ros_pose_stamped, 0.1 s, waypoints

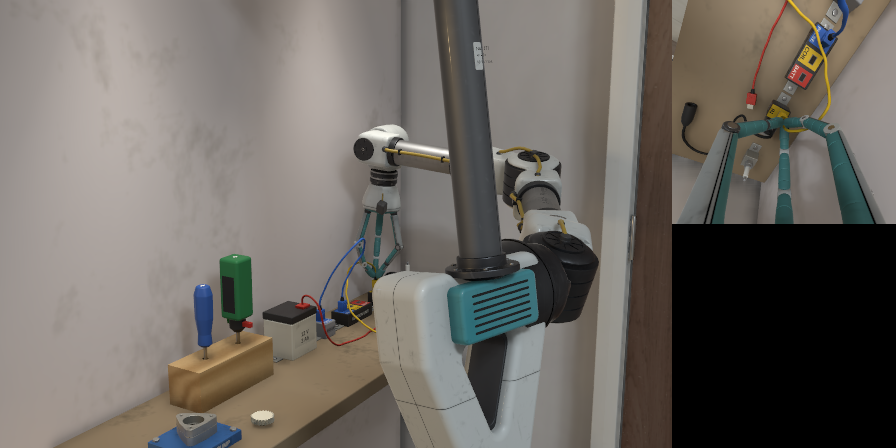R 717 -460 77, 9 3 -99, 95 29 10, 0, tips 0 -7 200, 4 3 200, -3 3 200. Base. Camera -611 755 590, 75 -62 -22, -64 -77 -2
pose: {position: {x: 0.7174, y: -0.4602, z: 0.0772}, orientation: {x: 0.595, y: 0.802, z: 0.041, w: 0.028}}
gripper: {position: 0.0000}
thumb: {thumb_x: 0.0000, thumb_y: -0.0068, thumb_z: 0.2003}
index: {index_x: 0.0042, index_y: 0.0032, index_z: 0.1999}
middle: {middle_x: -0.0033, middle_y: 0.0028, middle_z: 0.2001}
base: {forward: 0.0000, left: 0.0000, turn_left: 0.000}

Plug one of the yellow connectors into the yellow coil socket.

pose: {position: {x: 0.7144, y: -0.4630, z: 0.0688}, orientation: {x: 0.595, y: 0.802, z: 0.041, w: 0.027}}
gripper: {position: 0.0519}
thumb: {thumb_x: 0.0000, thumb_y: 0.0231, thumb_z: 0.1859}
index: {index_x: -0.0314, index_y: -0.0180, index_z: 0.1791}
middle: {middle_x: 0.0318, middle_y: -0.0183, middle_z: 0.1788}
base: {forward: 0.0000, left: -0.0007, turn_left: 0.000}
